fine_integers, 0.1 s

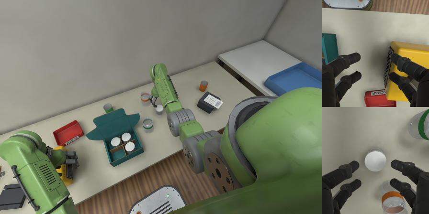R 603 -303 127, 0 -1 -100, 1 100 -1, 52, tips 18 -34 147, 18 34 147, -18 34 147, -18 -34 147. L 432 260 191, 0 0 -100, 0 100 0, 49, tips 19 32 147, 18 -33 147, -18 -33 147, -18 33 147. Base. Camera 96 -35 852, 52 -28 -81, -48 -88 0
60281,-30269,12693,-139,-31410,92,5193,1819,-3412,14669,1842,3381,14664,-1842,3393,14661,-1842,-3377,14668,43206,25969,19096,31,31415,47,4883,1859,3230,14708,1842,-3253,14674,-1842,-3250,14685,-1842,3305,14680,0,0,0

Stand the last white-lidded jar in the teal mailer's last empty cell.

60314,-30234,10125,-134,-31428,89,5672,1819,-3638,14669,1842,3639,14664,-1842,3659,14659,-1842,-3633,14667,43215,25970,19098,30,31411,46,4880,1859,3222,14710,1842,-3253,14677,-1842,-3303,14681,-1842,3332,14680,0,-14,2
